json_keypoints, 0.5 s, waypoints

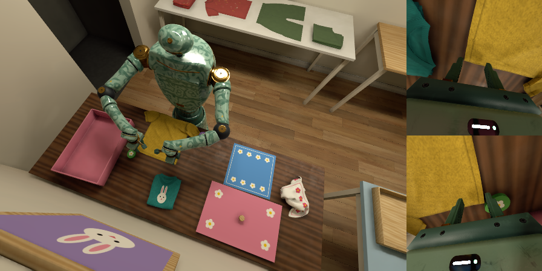R 535 -131 47, 0 0 -100, 100 -6 0, 50. L 537 110 48, -2 0 -100, -100 -6 2, 50. Base. Camera 811 346 1124, -42 -10 -90, -32 95 5
{"right": {"points": [535.3, -130.6, 167.5, 499.9, -128.3, 47.6, 569.5, -132.9, 47.3]}, "left": {"points": [538.5, 109.6, 168.1, 501.7, 107.7, 48.7, 571.6, 111.8, 47.6]}, "base": [0.0, 0.0, 0.000]}

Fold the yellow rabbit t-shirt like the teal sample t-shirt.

{"right": {"points": [545.9, -130.0, 162.9, 511.0, -129.9, 42.9, 580.8, -130.6, 42.9]}, "left": {"points": [549.3, 109.8, 163.7, 513.4, 110.0, 44.0, 583.4, 110.1, 43.5]}, "base": [0.0, 0.2, 0.000]}
